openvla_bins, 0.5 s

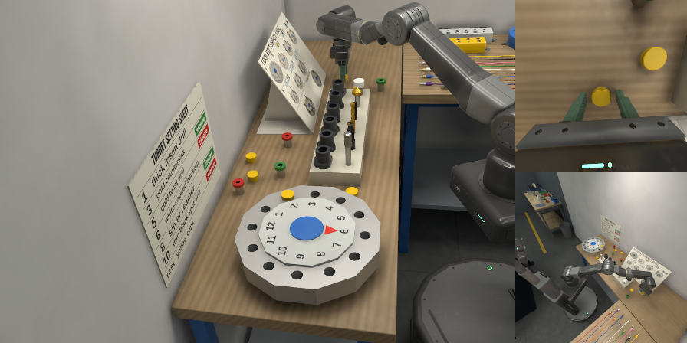R 326 -364 1852, 13 79 60, -23 62 -75, 52. Base. Camera 895, -13 -79 -60

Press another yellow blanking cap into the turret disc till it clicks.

128 126 126 128 128 128 42 128 128 128
